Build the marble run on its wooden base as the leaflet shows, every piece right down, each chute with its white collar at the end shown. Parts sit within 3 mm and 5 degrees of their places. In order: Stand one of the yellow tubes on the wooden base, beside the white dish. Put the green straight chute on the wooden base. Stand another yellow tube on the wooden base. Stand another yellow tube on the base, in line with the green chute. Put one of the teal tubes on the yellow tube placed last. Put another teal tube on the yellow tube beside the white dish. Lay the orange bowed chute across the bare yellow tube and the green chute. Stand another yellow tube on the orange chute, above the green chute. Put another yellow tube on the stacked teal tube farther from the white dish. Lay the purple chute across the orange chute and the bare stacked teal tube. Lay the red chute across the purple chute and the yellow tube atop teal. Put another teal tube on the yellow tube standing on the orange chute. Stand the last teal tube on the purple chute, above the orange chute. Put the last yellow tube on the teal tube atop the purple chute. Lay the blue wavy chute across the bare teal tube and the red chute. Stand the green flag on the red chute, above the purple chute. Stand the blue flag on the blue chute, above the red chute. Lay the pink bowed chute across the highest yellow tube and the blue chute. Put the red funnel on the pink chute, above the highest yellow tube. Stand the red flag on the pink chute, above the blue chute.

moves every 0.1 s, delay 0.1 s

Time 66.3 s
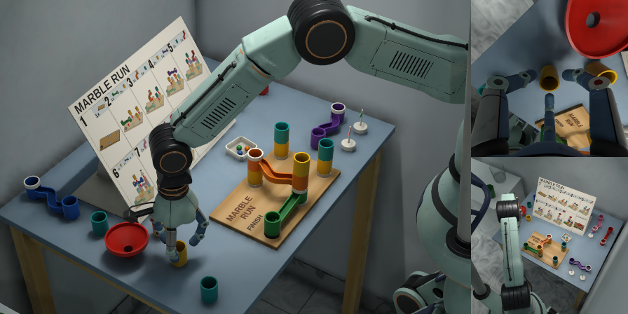C541 R469792516500600500512500599048t500468646i528516646m472516647e534672529

R499505500t500513496i485491494m516491494
Rt500504500i497498500m504498500
R500501500i499499501m502499501
Rt500504499i495497499m506496498
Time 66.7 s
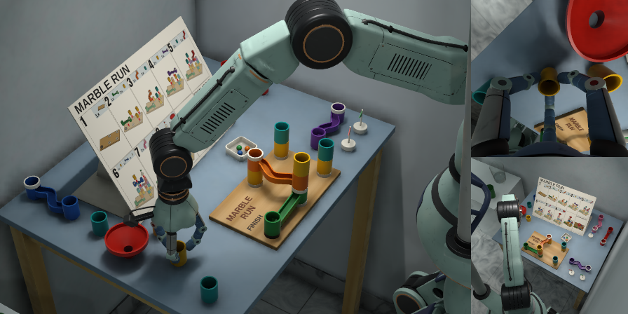C541 R469794516500600500512500599033t500475645i521512645m479512645e533674529

Rt500516492i479488488m522487487
Rt500527485i467481477m533481476
Rt500526485i468482476m532481476
R500498500i468483478m530481478
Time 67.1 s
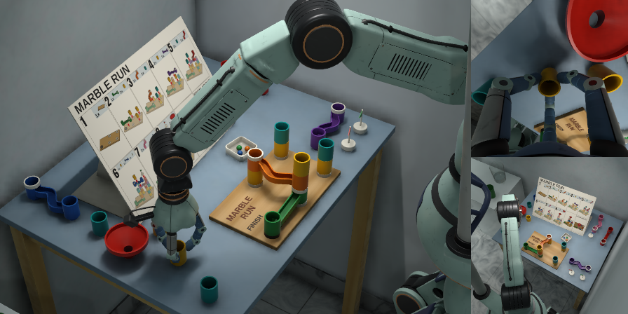C541 R469794516500600500512500599028t500477645i520510644m483511644e533675529

R501491500
R502482502
R506472510
R512467520
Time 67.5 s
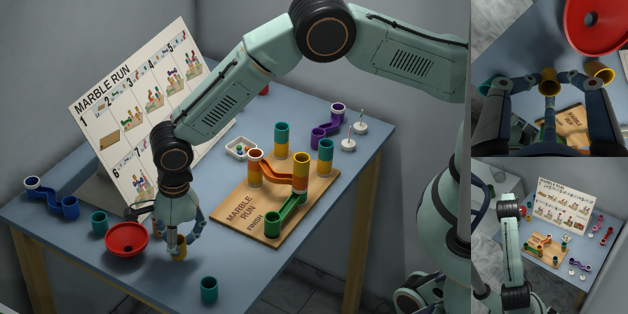C541 R470787518500600500512500599027t500478644i520510644m483511644e536669530

R518467530500499500500
R522472536
R525477539500499499500
R527480540500499499500
